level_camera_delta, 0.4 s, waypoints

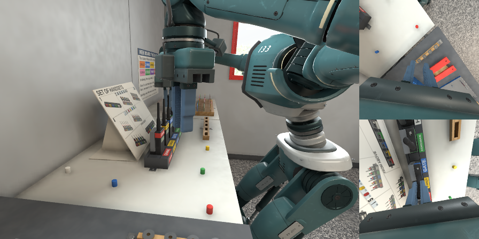R -46 155 841, 0 100 0, 100 0 -9, 8. L 7 95 334, 0 100 0, 44 0 -90, 22. Base. Camera 346, 0 26 97, 100 -2 0

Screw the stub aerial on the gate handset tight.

R500500500500435500515 L500500500 B500500500
